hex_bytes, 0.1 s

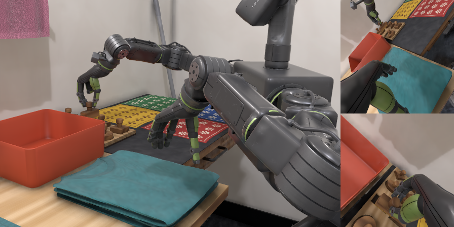R -271 312 1215, 0 100 -1, -93 1 37, 16, tips 15 30 124, 23 62 126, 5 61 125, -10 43 56, -22 42 51. L 29 309 785, 0 100 0, 60 0 -80, 96, tips 15 12 123, 21 -106 124, 4 -106 125, -13 -107 122, -28 -104 102. Base. Camera 1201, 1 27 96, 100 -2 0

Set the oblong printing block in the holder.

81883987180E818835FB4800800800800800800800800800800800800800800800800800800800800800000800800800800800800800800800800800800800800800800800800
